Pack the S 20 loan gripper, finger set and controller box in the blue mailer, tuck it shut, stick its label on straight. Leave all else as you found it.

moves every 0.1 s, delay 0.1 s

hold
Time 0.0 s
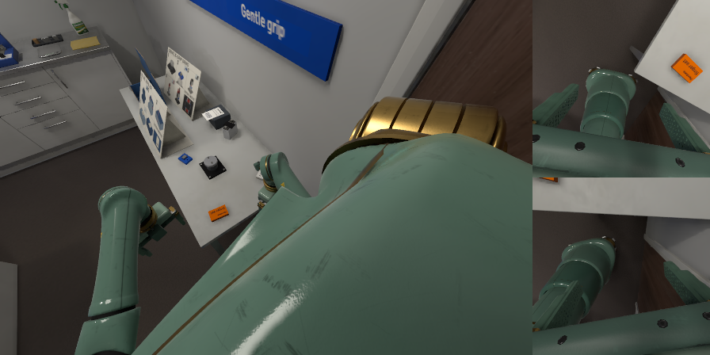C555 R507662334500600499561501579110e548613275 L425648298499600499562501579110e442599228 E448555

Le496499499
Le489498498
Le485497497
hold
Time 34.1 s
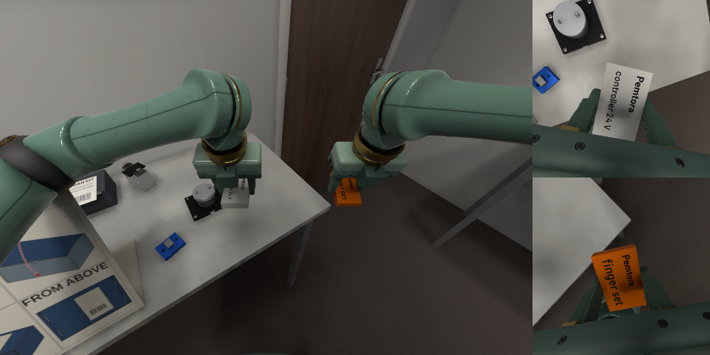C545 R544580323500598521600500500049e614527289 L485580323499598521600500501054e416546305 E500545

B496502502
B496502502
B496503502
B497503502
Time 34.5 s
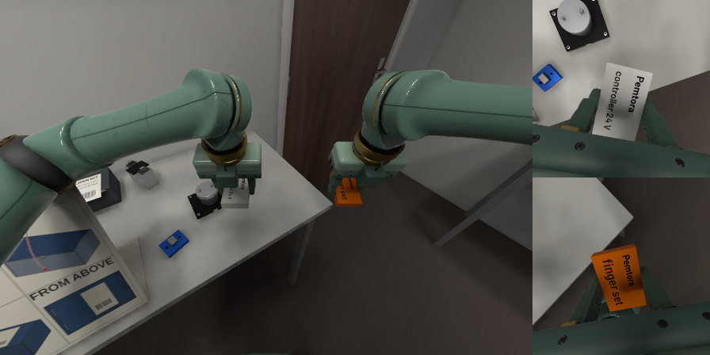C545 R544580323500598521600500500049e614527289 L485580323499598521600500501054e416546305 E500545

B497502502
B497502502
B497502502
hold
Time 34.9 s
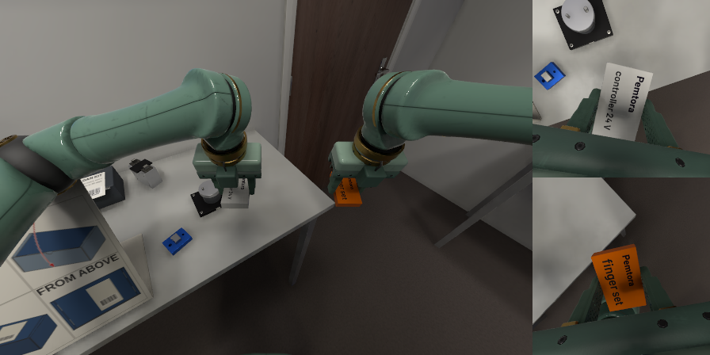C545 R544580323500598521600500500049e614527289 L485580323499598521600500501054e416546305 E500545

B498501501
B498501501
B498501501
B498501501
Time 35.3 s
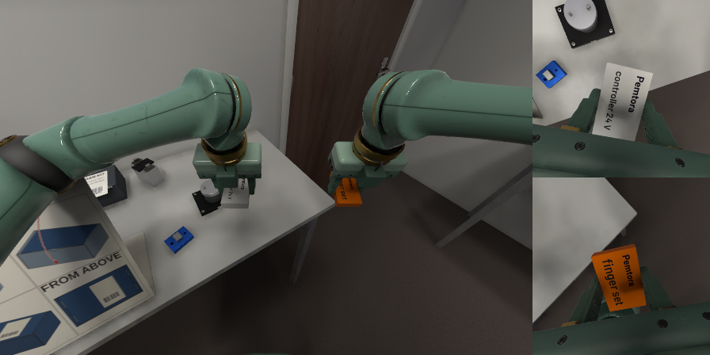C545 R544580323500598521600500500049e614527288 L485580323499598521600500501054e416546305 E500545

hold
hold
B500501500
B499501501
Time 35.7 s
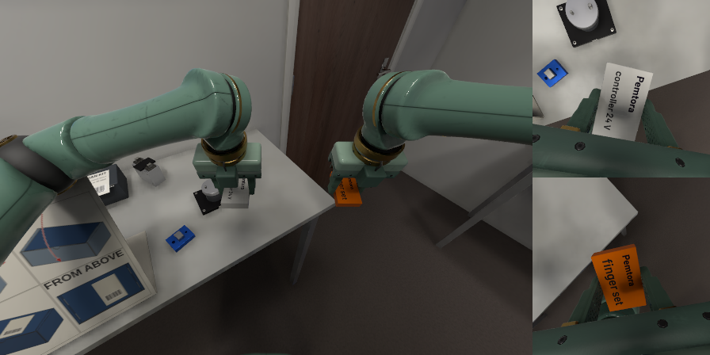C545 R544580323500598521600500500049e614527289 L485580323500598521600500501054e416546305 E500545

B494504503
B486509507
B478515512
L498498497 B471519516
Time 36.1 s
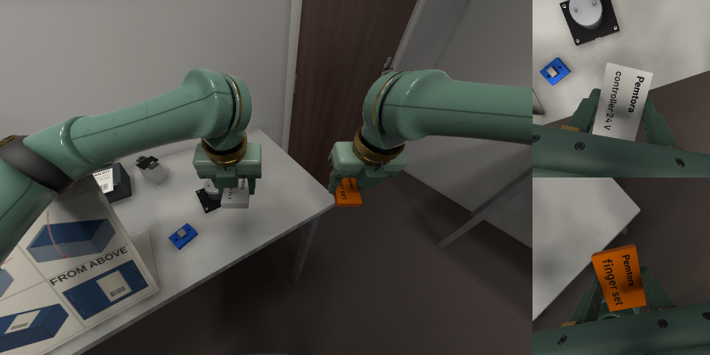C545 R544580323500598521600500500049e613527288 L485581323499598520600501501054e415546304 E500545

B464523520
B459527523
B455529524
B453530525
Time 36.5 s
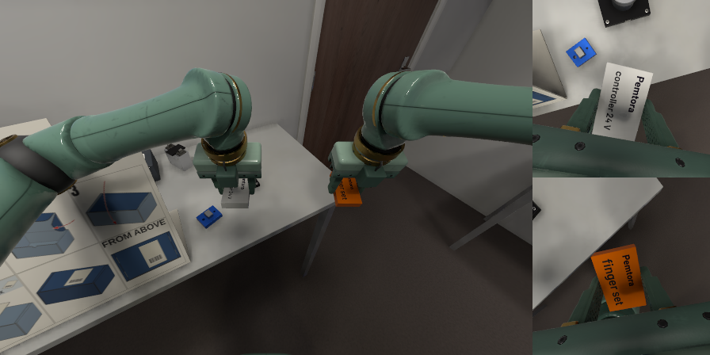C545 R544580323500598521600500500049e613527288 L485580323499598520600501501054e416546304 E500545

B452531526
B452531526
B454530525
B459527523
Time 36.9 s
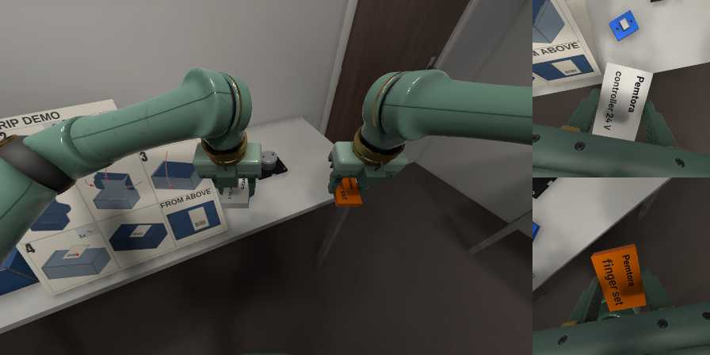C545 R544580323500598521600500500049e614527288 L485580323499598521600500501054e416546305 E500545

B463524520
B470519516
B477515512
B485510508
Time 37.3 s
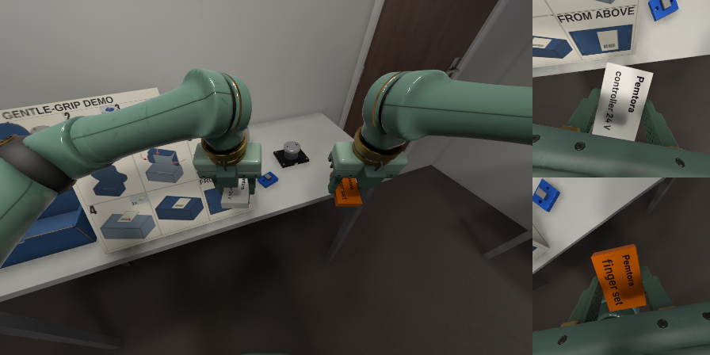C545 R545580323500598521600500500049e614527289 L485580323500598521600500501054e417546305 E500545

B493505504
B499504502
B500509504
B500516507
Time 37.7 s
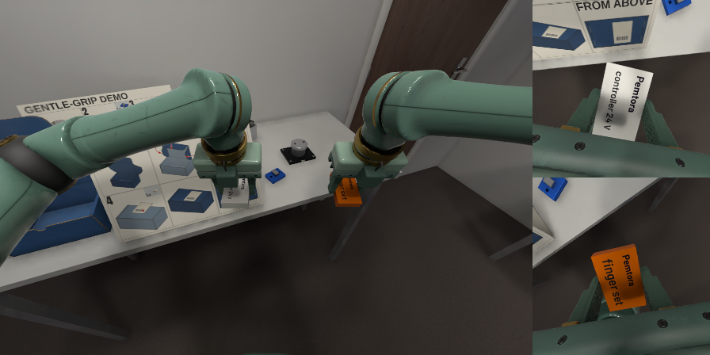C545 R544580323500598521600500500049e613527289 L485580323499598521600500501054e416546305 E500545

B499523511
B498530514
B498536517
B498542519
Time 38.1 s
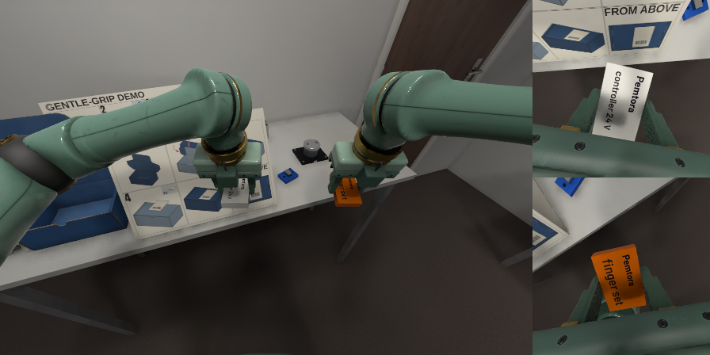C545 R544580323500598521600500500049e613527289 L485580323499598521600500501054e416546305 E500545

B498547522
B497551524
B496555526
B496558527
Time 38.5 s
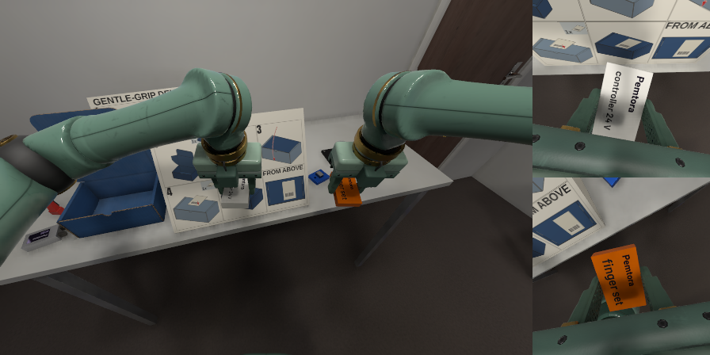C545 R544580323500598521600500500049e613527288 L485580323499598521600500501054e416546305 E500545

B496560528
B496561529
B496562529
B496562529
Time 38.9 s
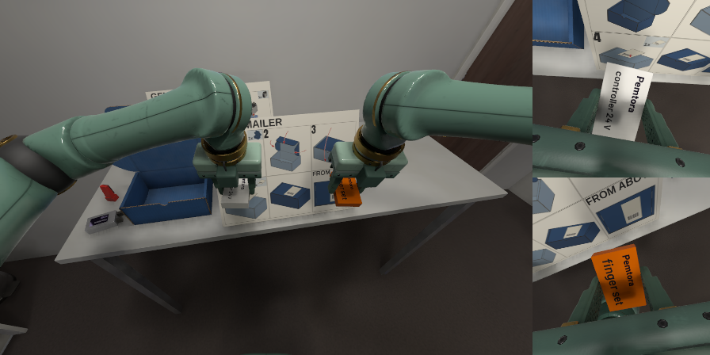C545 R544580323500598521600500500049e614527289 L485580323499598521600500501054e416546305 E500545

B496560528
B496557526
B496555525
B497550524
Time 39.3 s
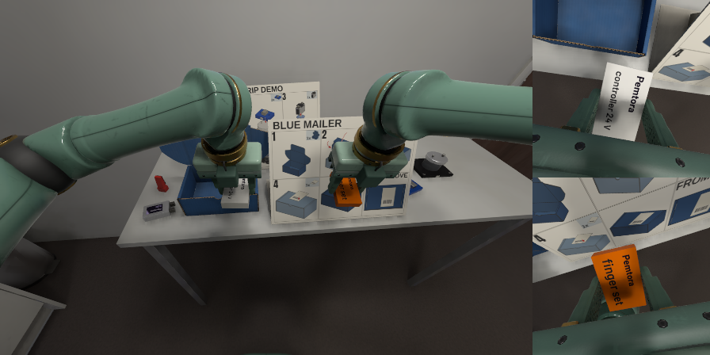C545 R545580323500598521600500500049e614527289 L485580323500598521600500501054e416546305 E500545

B497546522
B497541519
B498535516
B499529513
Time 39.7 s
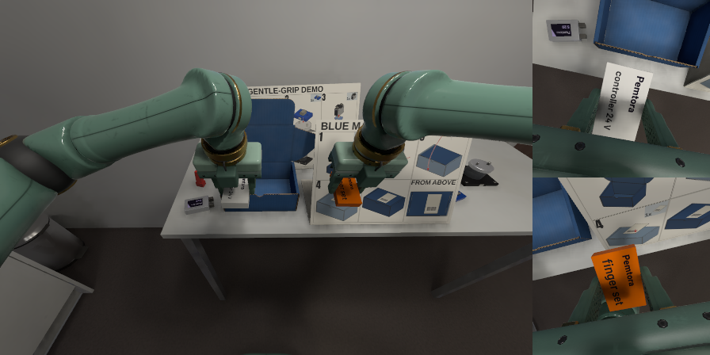C545 R545580323500598521600500500049e614527288 L485580323500598521600500501054e417546305 E500545

B499522510
B499515507
B500508504
hold
